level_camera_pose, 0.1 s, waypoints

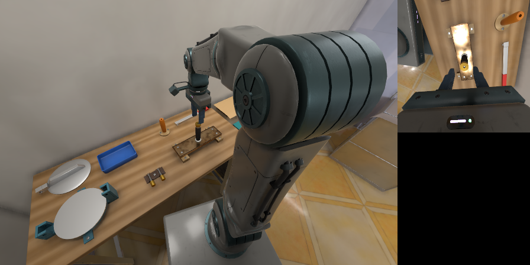R -4 398 450, 0 100 -2, -51 1 86, 44. Camera 580, 0 74 67, 100 0 0
R499599363500600498449501586044

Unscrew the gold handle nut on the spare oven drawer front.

R499599362500600499449501586044
